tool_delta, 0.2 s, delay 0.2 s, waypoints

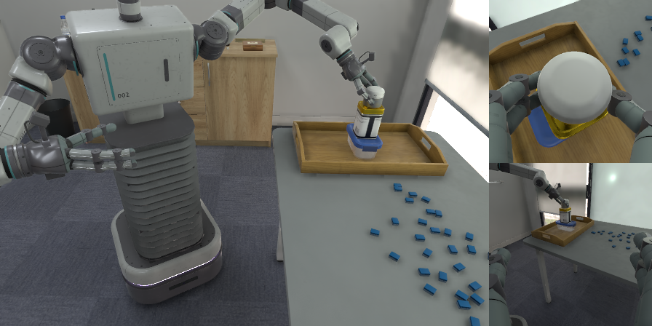R -249 315 539, 85 7 53, 53 -2 -85, 126, tips 0 -75 146, 12 74 147, -12 74 147. L 445 416 1026, 61 70 -37, -52 0 -85, 54, tips 0 39 145, 12 -31 146, -12 -33 146. Camera 1383, 0 56 83, 100 -1 0

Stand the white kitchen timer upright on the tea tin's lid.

R500500499500500500500 L500501501500500500504t500502500i500497500m500497500
